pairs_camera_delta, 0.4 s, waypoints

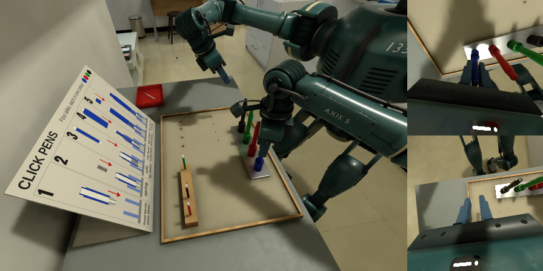R 75 -198 640, 54 48 69, 25 69 -68, 20. L 163 38 507, 4 70 72, 31 -69 66, 15. Base. Camera 503, -3 -70 -72

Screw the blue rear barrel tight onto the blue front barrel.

R: position x=+0 y=+0 z=+0 | L: position x=+0 y=+0 z=+0 grip=+12 | base forward=+0 left=+0 turn_left=+0.0
